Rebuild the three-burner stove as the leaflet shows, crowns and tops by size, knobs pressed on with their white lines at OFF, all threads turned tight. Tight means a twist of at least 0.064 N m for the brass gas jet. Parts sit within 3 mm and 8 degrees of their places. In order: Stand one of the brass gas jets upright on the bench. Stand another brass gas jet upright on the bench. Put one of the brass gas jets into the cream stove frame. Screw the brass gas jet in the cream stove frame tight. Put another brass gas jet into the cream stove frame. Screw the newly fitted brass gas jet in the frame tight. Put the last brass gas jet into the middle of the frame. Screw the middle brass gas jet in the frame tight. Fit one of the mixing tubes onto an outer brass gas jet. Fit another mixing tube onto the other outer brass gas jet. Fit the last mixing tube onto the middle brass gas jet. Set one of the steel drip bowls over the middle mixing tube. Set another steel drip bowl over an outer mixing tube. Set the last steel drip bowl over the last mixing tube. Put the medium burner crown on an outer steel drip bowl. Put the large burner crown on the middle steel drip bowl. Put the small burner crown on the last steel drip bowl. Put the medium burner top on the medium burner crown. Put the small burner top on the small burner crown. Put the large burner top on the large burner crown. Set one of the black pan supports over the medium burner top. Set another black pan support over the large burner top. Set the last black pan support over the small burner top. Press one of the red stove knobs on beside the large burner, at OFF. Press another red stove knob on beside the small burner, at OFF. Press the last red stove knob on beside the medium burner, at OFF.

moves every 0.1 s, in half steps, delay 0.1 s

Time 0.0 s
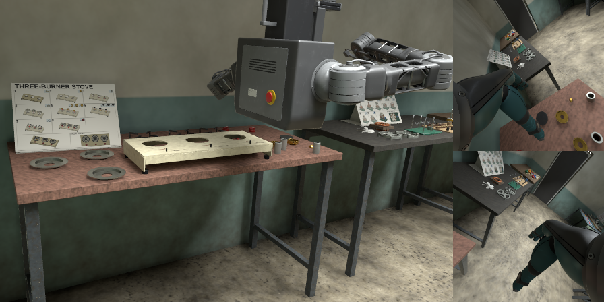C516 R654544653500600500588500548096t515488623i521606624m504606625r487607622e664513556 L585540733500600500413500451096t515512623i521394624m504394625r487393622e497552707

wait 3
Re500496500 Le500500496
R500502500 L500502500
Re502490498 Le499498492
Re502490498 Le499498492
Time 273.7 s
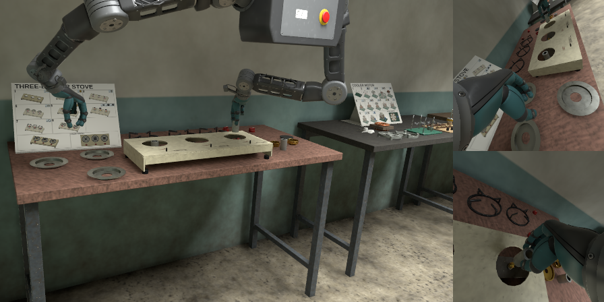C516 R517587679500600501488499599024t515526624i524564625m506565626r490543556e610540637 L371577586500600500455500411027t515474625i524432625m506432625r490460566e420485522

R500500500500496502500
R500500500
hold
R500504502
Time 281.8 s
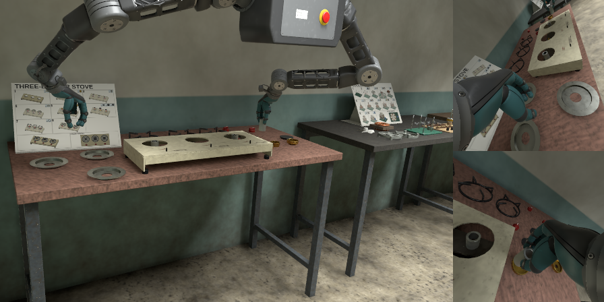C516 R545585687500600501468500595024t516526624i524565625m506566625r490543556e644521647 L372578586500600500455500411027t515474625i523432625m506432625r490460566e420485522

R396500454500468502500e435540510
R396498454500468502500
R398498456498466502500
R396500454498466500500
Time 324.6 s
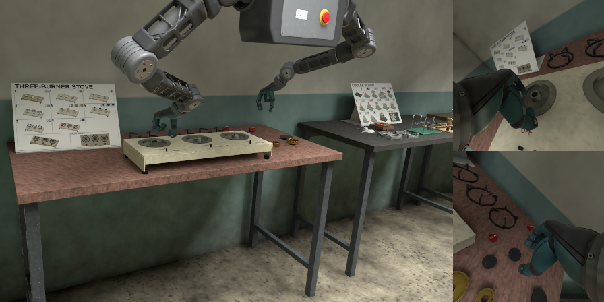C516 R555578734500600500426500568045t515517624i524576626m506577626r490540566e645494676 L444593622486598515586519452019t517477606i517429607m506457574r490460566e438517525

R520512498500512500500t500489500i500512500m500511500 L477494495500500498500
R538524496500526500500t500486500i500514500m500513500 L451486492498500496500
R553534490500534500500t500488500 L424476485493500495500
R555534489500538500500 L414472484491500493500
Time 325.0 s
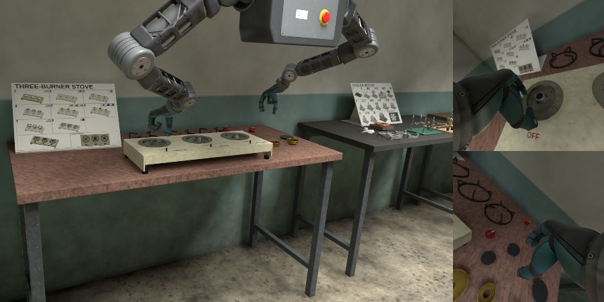C516 R560581734500600500434500575066t515507625i524588626m506587626r490540566e647494675 L438591621488598513586517452019t517476606i517429607m506457574r490460566e436514523

R559534491500538500500 L405470483491500493500
R559536491500540500500 L405472481493500493500e468440482
R559538491500540500500 L405472481493500493500e470440485
R559536491500540500500 L407472481491500493500
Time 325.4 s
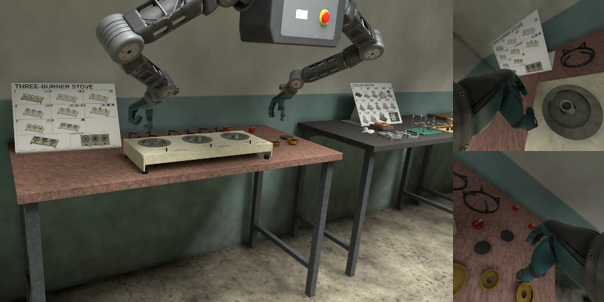C516 R572588732499600500456500590072t515503625i524590626m506590626r490540566e651495669 L420585617493599508587510451019t517476606i517429607m506457574r490460566e430503519

R559536491500538498500e511518471 L407470483491500493500
R562536493500538498500e509520471 L410472484491500493500
R560536493500540498500e506524467 L420474487493500495500
R559536489500540500500e504526465 L438480489495500495500
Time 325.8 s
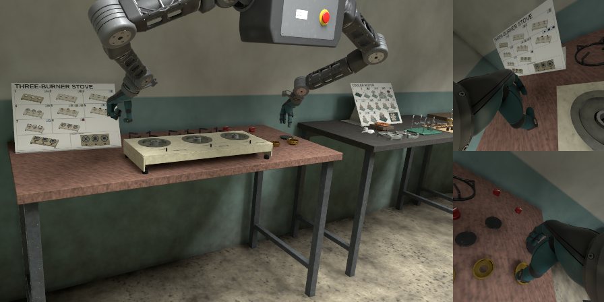C516 R584595730500600500482500598072t515503625i524590626m506590626r490540566e653499663 L402580613498600502587503451019t517476606i517429607m506457574r490460566e425494517

R559536489500540500500 L467490492
R559536491500538500500
R553534492500534498500 L500500500
R546528495502530498500
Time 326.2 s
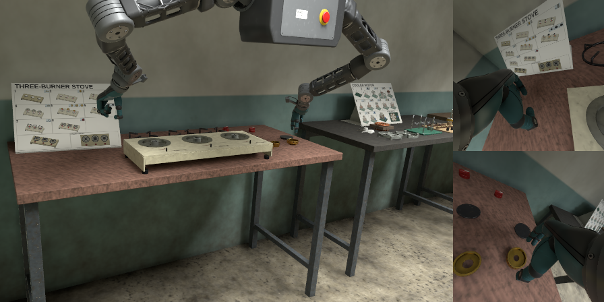C516 R597603728499600499512501599072t515503625i524590626m506590626r490540566e654505655 L396578611500600501587500451019t517476606i517429607m506457574r490460566e424490516

R526516497
R512506499500508500500
hold
R498500500500500500500
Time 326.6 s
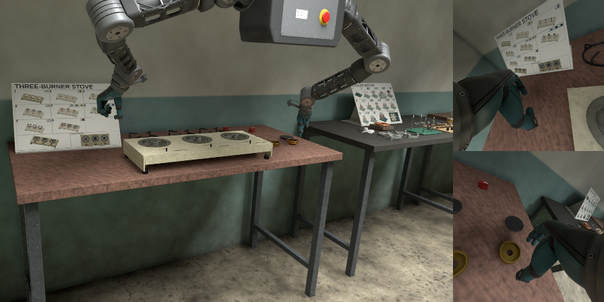C516 R601605728499600500520500598072t515503625i524590626m506590626r490540566e653507653 L396578611500600501587500451019t517476606i517429607m506457574r490460566e424490516

R498500498
hold
hold
hold
R485514508
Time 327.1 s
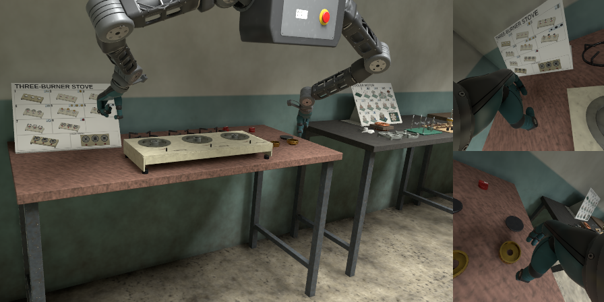C516 R600605728500600500520500598072t515503625i524590626m506590626r490540566e653507653 L396578611500600501587500451019t517476606i517429607m506457574r490460566e424490517

R470526516
R460536519
R468538516
R481538508
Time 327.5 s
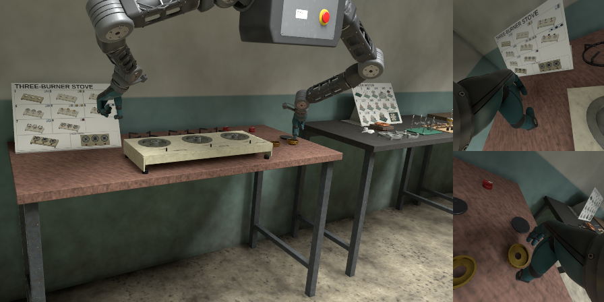C516 R595611731500600500520500598072t515503625i524590626m506590626r490540566e648513653 L396578611500600501587501451019t517476606i517429607m506457574r490460566e424490517

R490534503
R498522500
hold
hold
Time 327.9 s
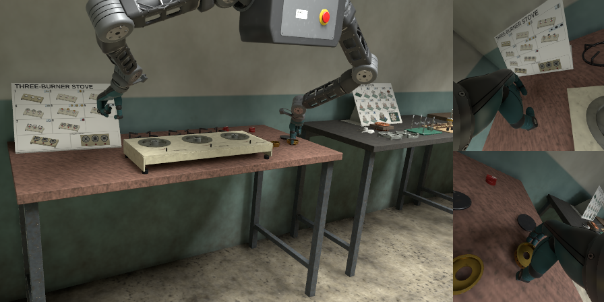C516 R593616731500600500520500598072t515503625i524590626m506590626r490540566e643519653 L396578611500600501587501451019t517476606i517429607m506457574r490460566e424490517

Rt500504500i500496500m500495500
hold
Rt500504500i500496500m500495500
Rt500504500i500495500m500495500
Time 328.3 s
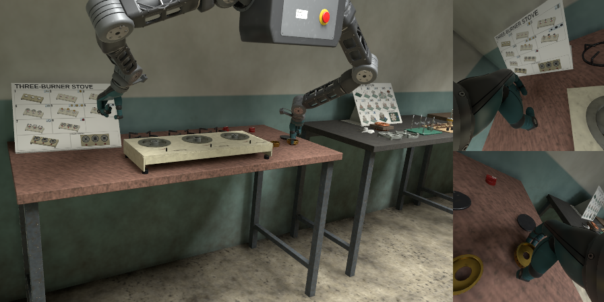C516 R593616731500600500520500598064t515507625i524587626m506585626r490540566e643519652 L396578611500600501587500451019t517476606i517429607m506457574r490460566e424490517

Rt500504500m500495500
Rt500504500i500495500m500495500
Rt500504500i500495500m500500499
Rt500504500i500495500
Rt500499500i500499500
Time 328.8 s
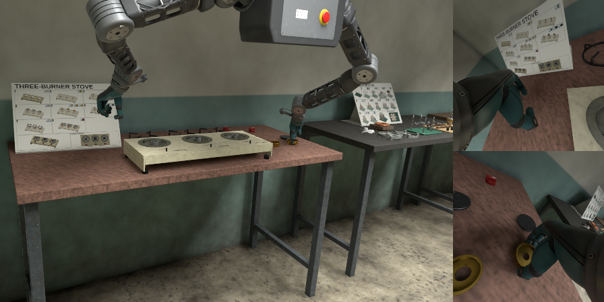C516 R593616731500600500520500598056t515511625i524581626m506583625r490540566e643519652 L396578611500600501587500451019t517476606i517429607m506457574r490460566e424490517

Rt500512499i499494499m500492499r500500499
Rt501526496i499488499m500486498r500500497
Rt503537491i498482497m500481496
R500496500m500483496r500500497
R500474500t503537490i498481496m500481495r500500497e515480508
R500446500
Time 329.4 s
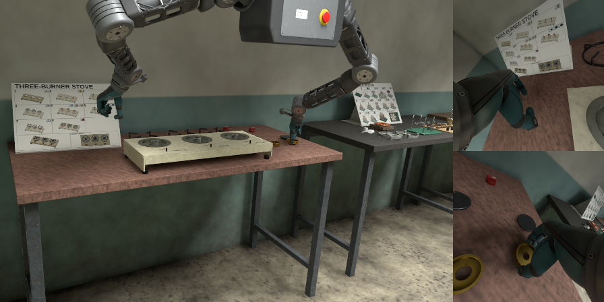C516 R593616731500600500520500598052t516513624i523579625m506580625r490540562e643519652 L396578611500600501587500451019t517476606i517429607m506457574r490460566e424490517

R496416498r500500497
R485400492500498500500r500501497
R461406474500492500500
R439424461500484500500e520466514
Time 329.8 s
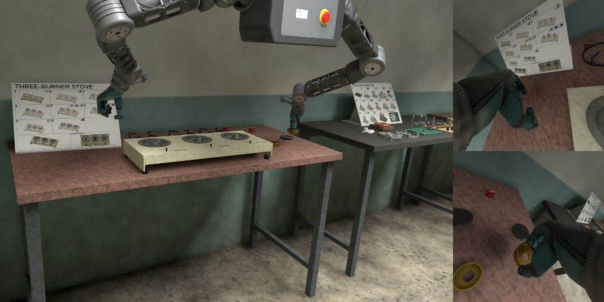C516 R591599730500600501519500598052t516513624i524579625m506580625r490541558e650510655 L396578611500600501587500451019t517476606i517429607m506457574r490460566e424490517

R421454447500478500500r500501498e503492508
R413478442500476500500e488514501
R406494437498478500500e475534495
R404498437498478500500e469540494
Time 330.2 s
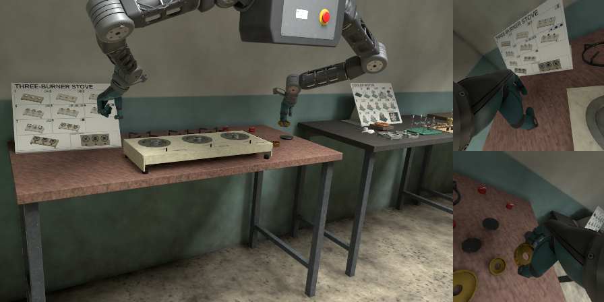C516 R576591719500600501504499600052t516513624i524579625m506580625r490542556e651508656 L396578611500600501587500451019t517476606i517429607m506457574r490460566e424490517

R404498439500478500500e467544492
R406498437500476500500
R406498437500476500500
R406498437498476502500
